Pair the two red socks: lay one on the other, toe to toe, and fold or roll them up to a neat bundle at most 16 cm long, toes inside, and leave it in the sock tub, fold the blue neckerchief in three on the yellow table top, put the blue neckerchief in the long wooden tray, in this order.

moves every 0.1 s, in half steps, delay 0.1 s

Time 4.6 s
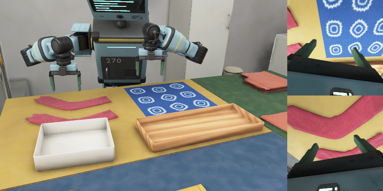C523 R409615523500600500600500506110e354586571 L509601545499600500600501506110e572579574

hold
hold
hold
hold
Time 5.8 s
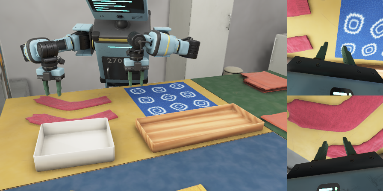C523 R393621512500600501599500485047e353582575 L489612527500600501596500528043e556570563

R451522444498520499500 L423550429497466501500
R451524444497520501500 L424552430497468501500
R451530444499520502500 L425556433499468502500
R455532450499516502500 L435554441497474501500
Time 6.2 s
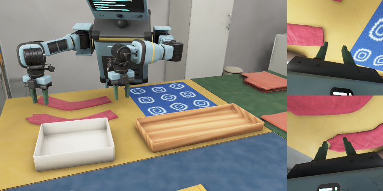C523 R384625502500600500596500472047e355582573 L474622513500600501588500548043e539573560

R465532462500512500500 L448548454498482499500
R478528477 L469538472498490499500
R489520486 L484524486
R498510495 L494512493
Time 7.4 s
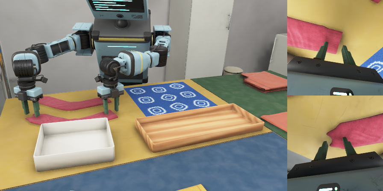C523 R378636495500600500594500465047e361585569 L465636506500600500581500559043e521581560

R500514500497502501500 L499514502
R500508500 L500508500
R500506500500500500500 L500506500
R500506500500500500490 L498506499500500500491
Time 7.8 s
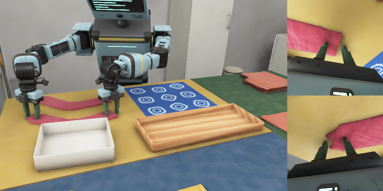C523 R378638495500600499593500464047e361586570 L465638506500600500581500559043e521582560

R503506499500500500500 L496506498
R505506498502500501487 L495504497501500498489
R508506497 L494504495
R508508497502500501490 L494506495500500500492
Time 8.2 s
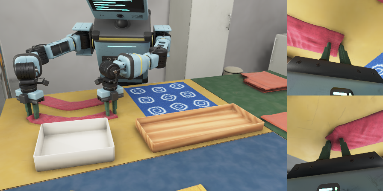C523 R379638494500600499593500464028e361586569 L464638506500600500581500559025e520582560

R508508497 L494506495
R506508496500500500491 L494506495502500501492
R509508495 L492506494
R508508497502500501495 L494508495501500498495
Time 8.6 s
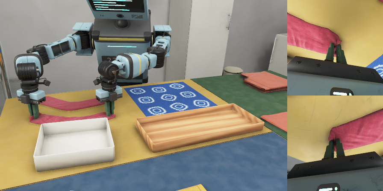C523 R381638494500600499593499464009e363586569 L463638505499600500581501559009e517582561

R511508496 L494508495
R508508497 L494506495
hold
hold
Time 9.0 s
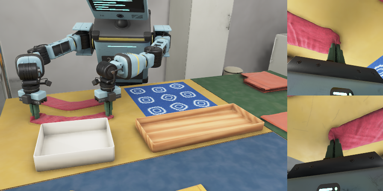C523 R382638493500600500593500464003e364586568 L462638504500600500581500558003e514582561

R503508499500500500490
hold
hold
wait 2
R499496502 L500494500
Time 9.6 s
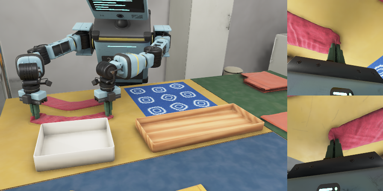C523 R382638493500600499593500464003e364586568 L462638504500600500581500558003e513581561

R497480505 L498480504
R497452512 L496452509
R495428520 L495428515
R491418533 L493418525500502500500
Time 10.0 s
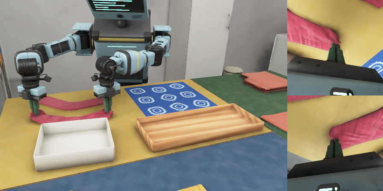C523 R382631495500600499593500464003e362584569 L461631505500600500581500558003e515579561

R485420546502502501500 L488422536500504500500
R481430560502504501500 L482430549500506500500e521462498
R479440574503506499500 L479440559502506501500e521466498
R476458586501508498500e436486558 L477458564502506501500
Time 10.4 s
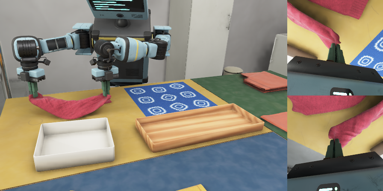C523 R378613508500600500592500462003e350577577 L457613516500600499583501555003e520569560

R473478591501508498500e433486568 L476480571503506499500
R475496588501506498500 L475496568501506498500
R478520582503506499500 L479520565501506498500
R482542573 L484542559502506501500
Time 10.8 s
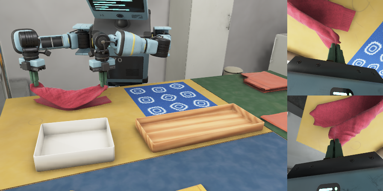C523 R373611525500600499591500458003e340576588 L453611529500600500586500552003e522568560

R490560566503504499500 L490560555
R496570557 L494570552
R497572549 L498570547
R498568539 L500568538e513534500
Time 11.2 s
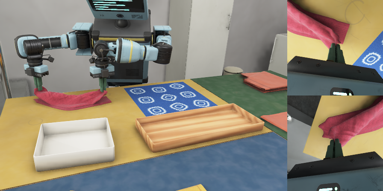C523 R371624538500600501589500455003e332580601 L451624541500600500587500550003e525576559

R498566528500500500521 L501566527500500500521
R496552518 L502552519
R492534512 L506534511
R489514510 L513516510
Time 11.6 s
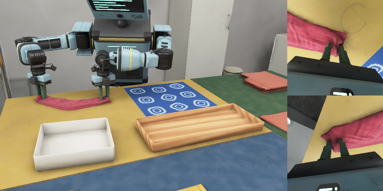C523 R370636544500600501589501455024e329583608 L451636546500600500586500550024e527583560

R482502511 L520502514
R471494515 L529496518
R466492515 L534494518
R472492513 L528494515
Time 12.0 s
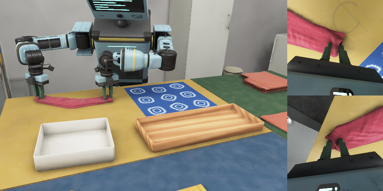C523 R364636547500600500589500455024e327582613 L457636550499600500587501550024e534585560

R481494509 L519494511
R489498504
hold
L500500500
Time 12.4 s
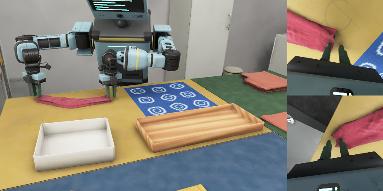C523 R362635548500600501590500455024e326581616 L459635551500600500587500550024e537584560

hold
L500498500
R503496499499500497500 L500490500
R506490496496500494536 L502478501500502500500
R512488492493500490500 L513464501501512498500
R516490490492500488500 L530456503501522498540e524470500
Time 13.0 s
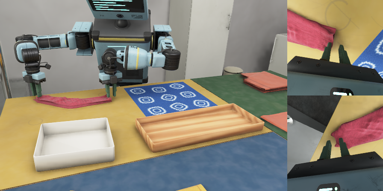C523 R363634547503600499589497455040e326581617 L460632551500600500587500549024e537582560

R514494489492500488500 L555458505500540500540e557472504
R510498492496500489500 L579466506500558500540e579480510
R506502496498500495500 L591472507502568501540
R503502499 L595476509502570501540
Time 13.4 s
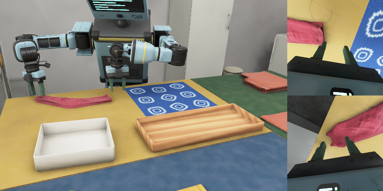C523 R365633546510599495589488456060e325580617 L471625552500600500597500523059e547578561

R502500501 L599478510501572498536
L604478508501578498500
L604478508501580498500
L604478508500578500500e588492552
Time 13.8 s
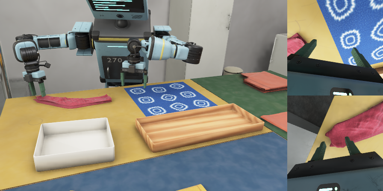C523 R366633545511599494589488456060e325580618 L495619554500600500592500461110e573577570

L600478509501574498500e585492555
L597478509501574498500e579496558
L599480510503576499500e575496566
L600478507500576500500
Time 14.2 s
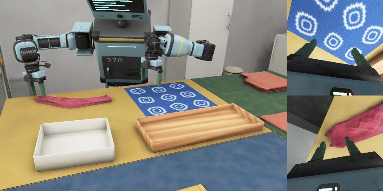C523 R366633546511599494589488456060e325581617 L514615556500600499563499422110e586576579

L593480508500570500500
L580484508501560498500
L559486505501546498500
L539492502500530500500
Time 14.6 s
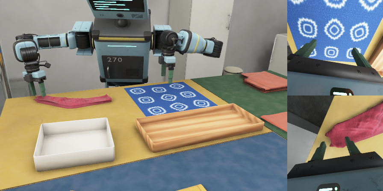C523 R366633546511599494589488456060e325580618 L534610558500600499517499401110e600576594

L518496499500516500500
hold
L500500500
hold
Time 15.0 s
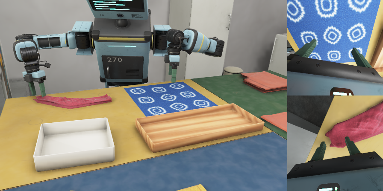C523 R366633545511599494589488456060e325580618 L539609558500600499502499400110e602576598

R500502500
R498512499500488500500
R498524499500478500500
R498528499500482500500
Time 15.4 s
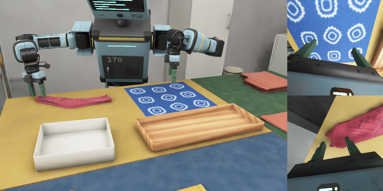C523 R365636545511599495592488463060e326581617 L540609558500600499502499400110e602576598

R500524500
R500518500500498500500
R501514498501500498490
R503510497
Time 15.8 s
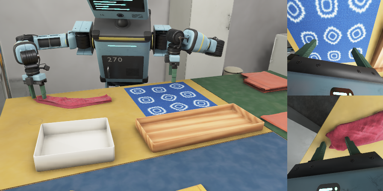C523 R365637545510599496593489466059e326581617 L540609558500600499502499400110e602576598

R513506495500498496488
R519504493
R519502493497500497489
R515500496
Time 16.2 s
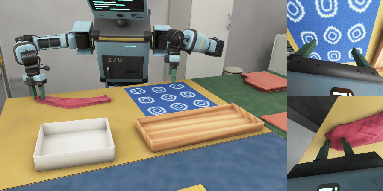C523 R367637545511599496594489467033e326581615 L540609558500600499502499400110e602576598

R512500497499500497490
R511500496
R511502496500500500490
R511502496
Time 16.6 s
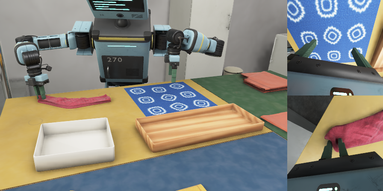C523 R369637544512599496593487467013e327582614 L540609558500600499502499400110e602576598

R511502496500500500495
R511502494500500500495
R511504496
hold
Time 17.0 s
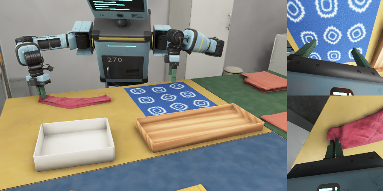C523 R372637543512599495593487466004e327582613 L540609558500600499502499400110e602576598

R503504499
R500504500500500500490
hold
R500504500
R502500501
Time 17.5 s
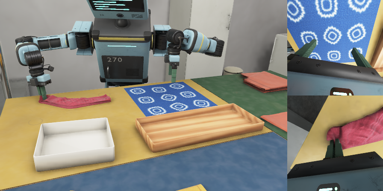C523 R372637543512599495593487466004e327582612 L540609558500600499502499400110e602576598

R504490500502498501500
R509472500502496501500
R518448499499494502500
R530432501499490502500
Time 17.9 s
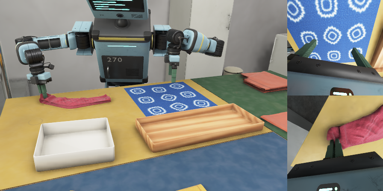C523 R374633543512599496594488468004e328582611 L539609558500600500502500400110e602576598

R544428500501484503500
R555430499501480503500
R569438499500478504500
R578448498500474504500
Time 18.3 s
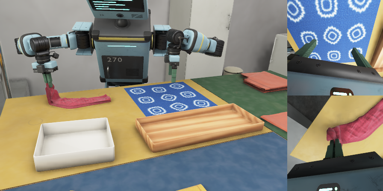C523 R386616543510599497598490481004e332580601 L539609558500600499502499400110e602576598

R580462497500472504500
R584476499500472504500e544490432
R590486500499470506500e552490429
R593496499499468506500e559496430
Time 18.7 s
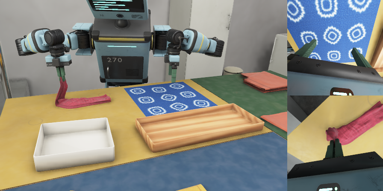C523 R402611543507600499600493499004e339579590 L539609558500600500502500400110e602576598

R594506497500468504500e561494435
R591520498500470504500e559486444
R587532498500470504500e558492450
R578544498501472503500
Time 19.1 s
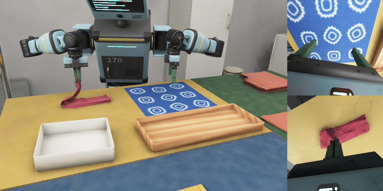C523 R425614542502600500597498525004e355576573 L540609558500600499502499400110e602576598

R567554498499478502500
R555562499499482502500
R542564500499486502500
R530560501499488502520
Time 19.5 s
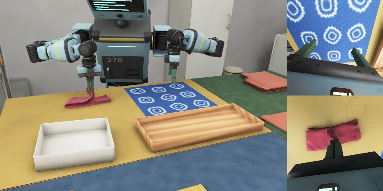C523 R437627542500600500592500538004e365582567 L540609558500600499502499400110e602576598

R522550501
R517536501500496500500
R515518505
R520504509
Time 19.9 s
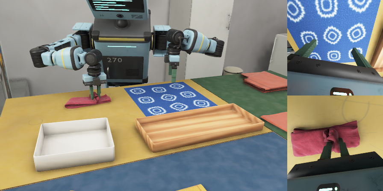C523 R441635542499600500591501542024e369587565 L539609558500600499502499400110e602576598

R531498514
R540496518499500502500
R544494520497500505500 L500500500
R540492518496500509526
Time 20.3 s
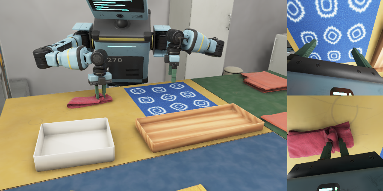C523 R449634546497600499591503542024e375586562 L539609558500600499502499400110e602576598

R531492514493500515500e551476480
R520494509492500516500e543464483
R513494506492500512500e532466488
R507496503496500509500e519474493
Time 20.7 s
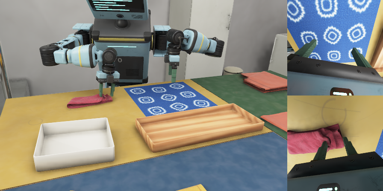C523 R454633548487599494590514541050e384580559 L540609558500600500502500400110e602576598

hold
hold
hold
R503510503
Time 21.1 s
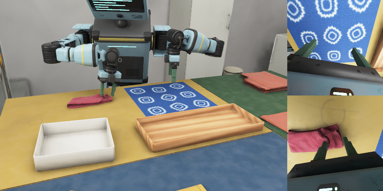C523 R454632549485599494590516541050e386579558 L539609558500600499502499400110e602576598

R509524509497498501500
R508528510
R504526506
R499520502500498500500
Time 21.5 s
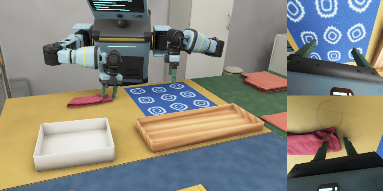C523 R456637550485599492589517542049e387581558 L539609558500600499502499400110e602576598

R500516500500498500490
R498512499
R493508497501500503480
R485504493
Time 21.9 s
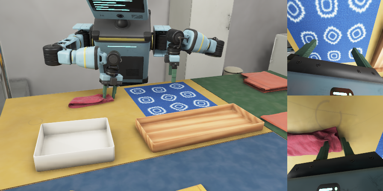C523 R456637550486599493589516543033e387581558 L540609558500600499502499400110e602576598

R485502493499500502490
R487500494
R489502495500500500490
R489502495
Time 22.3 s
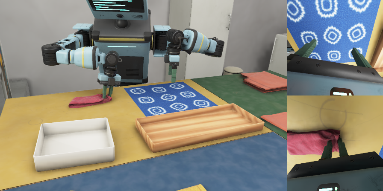C523 R453637549484598492589517543013e385581559 L539609558500600499502499400110e602576598

R489504495500500500495
R487504494500500500495
R487502494
R491502496
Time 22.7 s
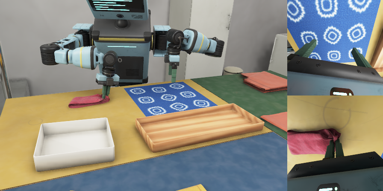C523 R451637548485598492589517542006e383581559 L540609558500600499502499400110e602576598

hold
R498502499500500500490
hold
hold
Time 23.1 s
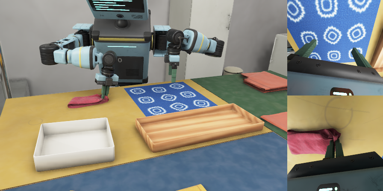C523 R451636548485598492589517542005e383581559 L539609558500600499502499400110e602576598

hold
R496494500
R490480498
R484460492501500498500
R475446488503500497500
R460440482504500495500
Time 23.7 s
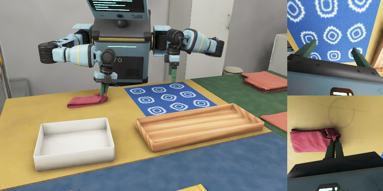C523 R449632547485599492589517542005e380579560 L539609558500600499502499400110e602576598

R449444477503500493500
R438454472503500493500
R433470469503500493500
R430486465503500493500
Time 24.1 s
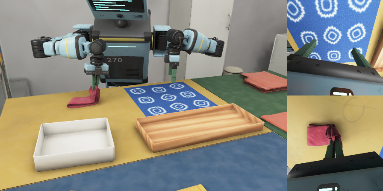C523 R436620541491599495590510543005e366574566 L539609558500600499502499400110e602576598

R428502465504500491500
R429522467506500492500
R435538470503500493500
R448548474503500495500
